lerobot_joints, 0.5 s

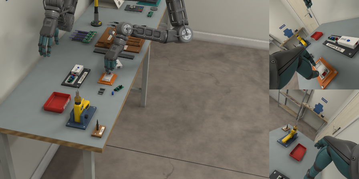R joints 35 5 -11 103 4 -100 12, 609 -184 1038, 0 0 -100, 100 0 0, 96, tips 15 -12 123, 21 106 124, 4 106 125, -13 107 122. L joints 13 26 -49 121 1 -77 41, 432 43 856, 6 -1 -100, -96 26 -6, 10, tips 15 -29 125, 15 -64 126, 6 -43 74, -10 -40 66. Torso joints 377. Base. Camera 1992 474 1869, -80 -15 -57, -22 98 4
{"right_j1.pos": 34.6, "right_j2.pos": 4.9, "right_j3.pos": -11.1, "right_j4.pos": 103.5, "right_j5.pos": 4.5, "right_j6.pos": -100.0, "right_j7.pos": 12.1, "right_grip.pos": 100, "right_thumb_x.pos": 14.9, "right_thumb_y.pos": -12.0, "right_thumb_z.pos": 123.1, "right_index_x.pos": 21.1, "right_index_y.pos": 105.7, "right_index_z.pos": 124.2, "right_middle_x.pos": 3.9, "right_middle_y.pos": 106.3, "right_middle_z.pos": 125.3, "right_ring_x.pos": -12.6, "right_ring_y.pos": 106.7, "right_ring_z.pos": 121.6, "left_j1.pos": 13.1, "left_j2.pos": 26.0, "left_j3.pos": -48.7, "left_j4.pos": 121.2, "left_j5.pos": 1.5, "left_j6.pos": -77.1, "left_j7.pos": 41.0, "left_grip.pos": 10, "left_thumb_x.pos": 15.1, "left_thumb_y.pos": -29.2, "left_thumb_z.pos": 124.6, "left_index_x.pos": 15.3, "left_index_y.pos": -64.3, "left_index_z.pos": 125.6, "left_middle_x.pos": 6.4, "left_middle_y.pos": -43.3, "left_middle_z.pos": 74.3, "left_ring_x.pos": -10.0, "left_ring_y.pos": -40.3, "left_ring_z.pos": 65.8, "t1.pos": 377.4, "forward.pos": 0.0, "left.pos": 0.0, "turn_left.pos": 0.0}

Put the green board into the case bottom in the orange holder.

{"right_j1.pos": 34.6, "right_j2.pos": 5.0, "right_j3.pos": -11.1, "right_j4.pos": 103.5, "right_j5.pos": 4.5, "right_j6.pos": -100.1, "right_j7.pos": 12.1, "right_grip.pos": 100, "right_thumb_x.pos": 14.9, "right_thumb_y.pos": -12.0, "right_thumb_z.pos": 123.1, "right_index_x.pos": 21.1, "right_index_y.pos": 105.6, "right_index_z.pos": 124.2, "right_middle_x.pos": 3.9, "right_middle_y.pos": 106.3, "right_middle_z.pos": 125.3, "right_ring_x.pos": -12.6, "right_ring_y.pos": 106.7, "right_ring_z.pos": 121.6, "left_j1.pos": 31.0, "left_j2.pos": 38.8, "left_j3.pos": -51.5, "left_j4.pos": 106.6, "left_j5.pos": 56.7, "left_j6.pos": -56.5, "left_j7.pos": -14.7, "left_grip.pos": 10, "left_thumb_x.pos": 15.0, "left_thumb_y.pos": -29.3, "left_thumb_z.pos": 124.5, "left_index_x.pos": 15.1, "left_index_y.pos": -64.5, "left_index_z.pos": 125.3, "left_middle_x.pos": 6.3, "left_middle_y.pos": -43.5, "left_middle_z.pos": 74.2, "left_ring_x.pos": -10.0, "left_ring_y.pos": -40.2, "left_ring_z.pos": 65.9, "t1.pos": 377.4, "forward.pos": -0.1, "left.pos": 0.0, "turn_left.pos": 0.0}
